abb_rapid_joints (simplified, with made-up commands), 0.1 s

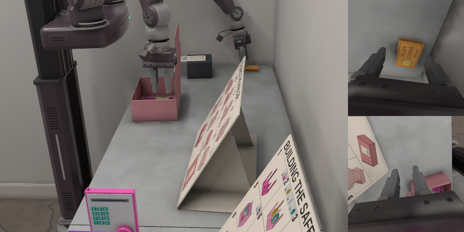R joints 38 5 61 91 0 23 -117, 308 -381 182, 0 -1 -100, -98 19 0, 30. L joints 11 91 -12 60 8 29 -25, 623 283 43, 21 -3 -98, 13 99 0, 84. Torso joints 808. Base. Camera 439 -1634 666, -7 91 -42, 100 5 -5
T_ROB_R: MoveAbsJ [37.8,5.1,61.2,90.6,-0.4,22.7,-116.6], v10, fine, tool0;
T_ROB_R: g_MoveTo 30.3;
T_ROB_L: MoveAbsJ [11.1,90.6,-11.5,60.3,8.0,29.1,-25.3], v10, fine, tool0;
T_ROB_L: g_MoveTo 84.3;
Set_torso [808.2];
Set_base [0.0,0.0,0.0];

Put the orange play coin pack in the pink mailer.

T_ROB_R: MoveAbsJ [37.9,5.1,61.3,90.7,-0.4,22.7,-116.7], v10, fine, tool0;
T_ROB_L: MoveAbsJ [11.0,95.2,-11.8,54.5,7.4,30.3,-24.3], v300, fine, tool0;
Set_base [0.1,0.0,0.0];
